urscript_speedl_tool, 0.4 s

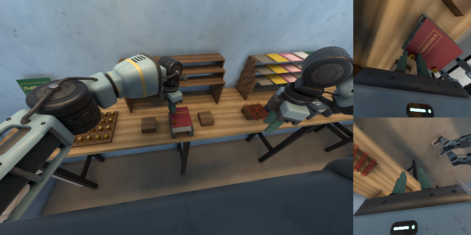R 326 333 253, 0 100 -1, -36 -1 -93, 32. L -23 413 414, 0 100 1, 50 0 -86, 24. Base. Head -8 49. Camera 1372, 0 76 65, 100 0 0

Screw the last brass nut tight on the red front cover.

speedl(in_tool([0.000, 0.000, 0.000, 0.00, 0.00, 0.00]), a=5) # right
rq_move(181) # right
speedl(in_tool([0.000, -0.001, 0.001, -0.01, 0.00, -2.08]), a=5) # left
rq_move(200) # left
set_base([0.000, 0.000, 0.000])
set_head([0.00, 0.00])
